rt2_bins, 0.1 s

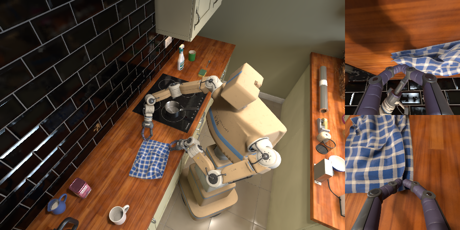R 515 -280 930, 30 57 -76, 79 -60 -14, 0, tips 0 -8 147, 0 8 147. L 368 -156 952, 46 -52 -72, 74 67 0, 0, tips 0 3 145, 0 -6 146. Camera 625 515 2165, -24 -60 -77, -94 34 3

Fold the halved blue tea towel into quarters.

0 128 128 128 128 128 128 255 128 128 128 128 128 128 128 129 128 128 128 128 255 128 130 130 128 126 130
